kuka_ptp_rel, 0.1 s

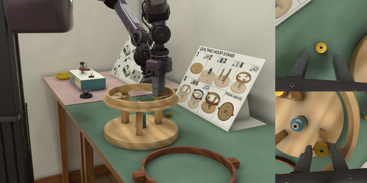R joints 105 6 -132 98 -48 10 -140, 435 -28 157, 0 0 -100, 64 77 0, 34. L joints 77 40 -121 99 -28 -26 -70, 488 129 64, 37 -19 -91, -46 -89 0, 46. Torso joints 879. Base. Camera 218 -1120 471, 12 95 -27, 99 -13 0

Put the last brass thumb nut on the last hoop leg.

R: GRIP(13.7)
